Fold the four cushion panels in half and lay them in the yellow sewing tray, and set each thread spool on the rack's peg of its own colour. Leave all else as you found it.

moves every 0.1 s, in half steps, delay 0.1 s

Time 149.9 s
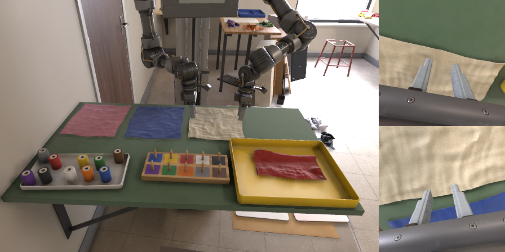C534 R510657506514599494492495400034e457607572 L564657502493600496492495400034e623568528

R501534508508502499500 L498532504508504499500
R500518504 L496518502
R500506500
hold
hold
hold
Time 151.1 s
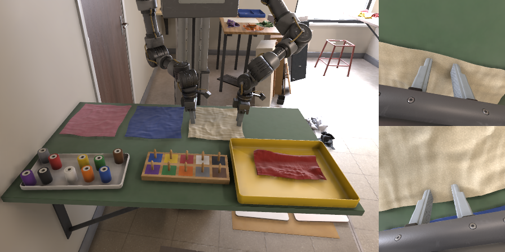C534 R510664507514599499490500400034e463607574 L563664502493600500490500400034e618571528

R502506500 L500506500
R500506500500500500490 L500504500500500500493
R502506500500500500490 L500504500
R502504500502500500490
L500506500
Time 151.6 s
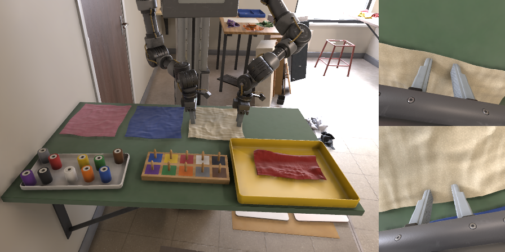C534 R510664507514599499490500400034e463607574 L563665502493600500490500400029e618571528

hold
R500506500500500500500 L500504500
R500506502500500500494 L500504500500500500490
L500504500500500500490
R500504502
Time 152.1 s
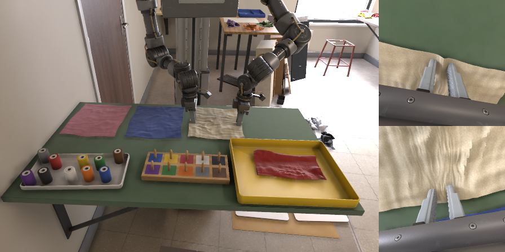C534 R510664507514599499490500400019e463607574 L563665502494600500491500400018e618571528

L500504500500500500503
R500506502500500500493 L500506500500500500494
L500504500502500500490
L500504500502500500490
R500506502502500500500
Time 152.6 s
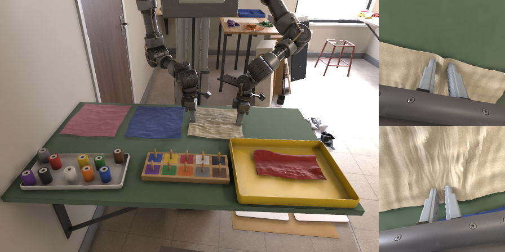C534 R510664507514599498490499400012e463607574 L563665502494600501491500400018e618571528

R500506502502500500495 L500506502500500500497
hold
L500504502
hold
L500504500500500500495
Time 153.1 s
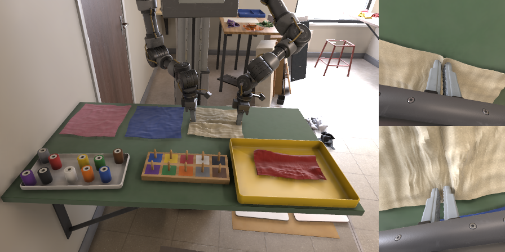C534 R510664507514599498490500400008e463607574 L563665502494600501491500400006e618571528

hold
R498504502 L500506500
hold
R500506502
L500504500
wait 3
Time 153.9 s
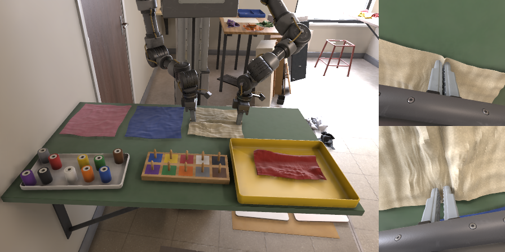C534 R510664507514599498490500400008e463607574 L563665502494600501491500400002e618571528

hold
L500506500
hold
hold
L500504500
hold
hold
hold
L500506500
hold
hold
L500504500
hold
hold
hold
L500506500
hold
hold
L500504500
hold
hold
L500506500
hold
hold
L500504500
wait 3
L500506500
hold
hold
L500504500
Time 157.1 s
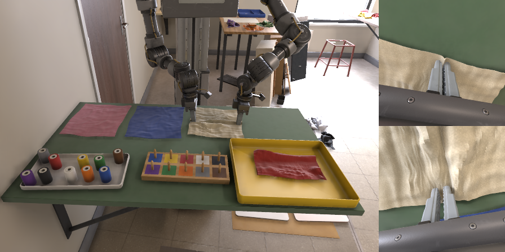C534 R510664507514599499490500400008e463607574 L563665502494600501491500400002e618571528

hold
hold
L500506500
hold
hold
L500504500
hold
hold
hold
L500506500
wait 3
R500500502498500500500 L502498502498500502500
R500490504496500502500 L502488502494500501500
R500476504492500501500 L502474504490500501500
R498466502488500501500 L500462504488500501500
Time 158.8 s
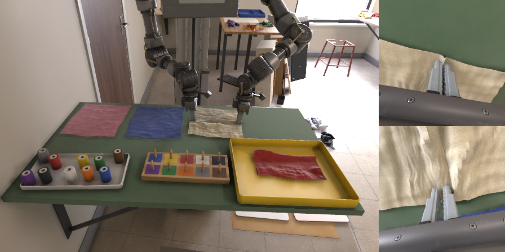C534 R511664507514599497491498400006e461607574 L563664502493600499491498400002e619571528

R500454502484500500495 L498452502486500502500
R498448500482500502500 L500448498482500502500
R498448498482500502500 L500448496481500504500
R500468496 L500466498488500503500
R502488498496500500500
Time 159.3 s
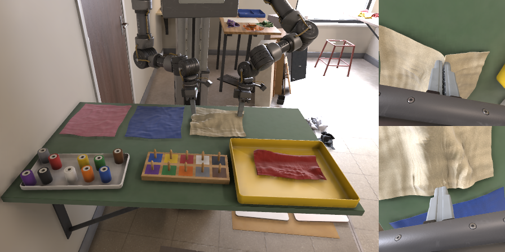C534 R510652507512598483491484402000e447607568 L563652502491599485491485402002e627568531

L500500500
hold
L500500500
R500500500500500500510
R502500500502500500500
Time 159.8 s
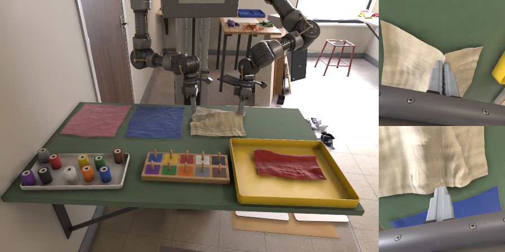C534 R510651507512597481491483402000e445607566 L563651502491598483491483402002e628568531

R504502498504500502533
R508504499506500503500
R508506499506500503537
R508510499508500503500
R508512497508500503500
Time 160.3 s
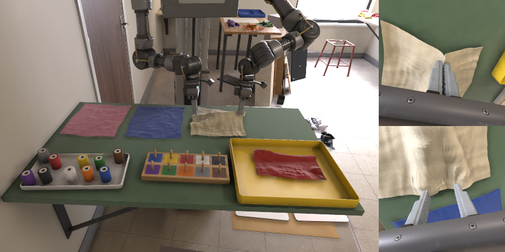C534 R512652507511598485491486401049e448607565 L563651502491598483491483402002e628568531

R508512497508500501500
R508514497508500501500
R508516499508500501500
R506520499506500501500
R506522499506500501500
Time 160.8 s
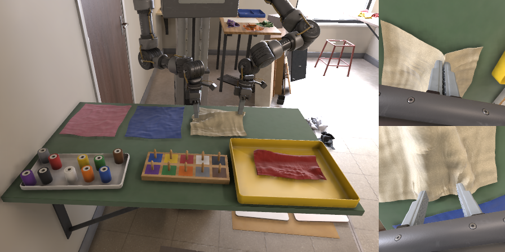C534 R514655506509599492491493401050e455607566 L563651502491598483491483402002e628568531

R504526498508500501500
R504526498508500501500
R504524498506500501500
R504520500504500500500
R502514500
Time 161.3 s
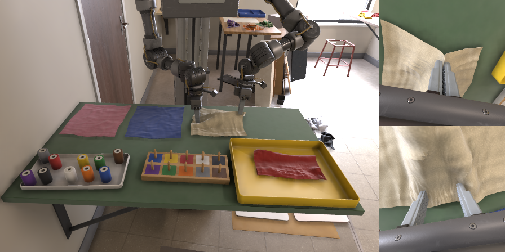C534 R515662506509600498491499400050e461607567 L563651502491598483491483402002e628568531

R500506500502500500500
hold
R500500500
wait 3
R500502500
R500504500
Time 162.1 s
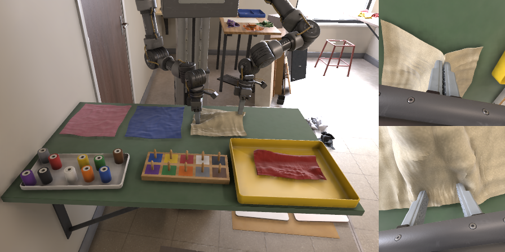C534 R515663506509600499491500400050e463607567 L563651502491598483491483402002e628568531

R500506500
R500506500
R500506500
R500506500
R500506500500500500490
